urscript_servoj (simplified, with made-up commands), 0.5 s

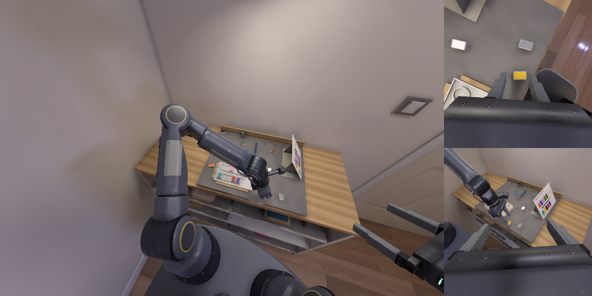R joints 16 -31 -18 126 36 69 84, 291 -251 347, 59 64 -50, 73 -68 0, 110. L joints 16 57 55 119 94 -46 32, 398 -22 73, 19 -34 -92, -87 -49 0, 43. Torso joints 504. Base. Camera 42 33 715, 60 28 -75, 43 -90 0
right: servoj([0.2726, -0.5476, -0.3186, 2.1997, 0.6291, 1.2014, 1.4645])
right: rq_move(0)
left: servoj([0.2843, 0.9873, 0.9604, 2.0807, 1.6475, -0.8082, 0.5617])
left: rq_move(155)
set_torso([0.504])
set_base([0.000, 0.000, 0.0000])

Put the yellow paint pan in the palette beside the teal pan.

right: servoj([0.2720, -0.5469, -0.3197, 2.1993, 0.6296, 1.2024, 1.4636])
left: servoj([0.2184, 1.0060, 0.9190, 2.0741, 1.5853, -0.8211, 0.7286])
set_base([0.000, 0.000, -0.0002])
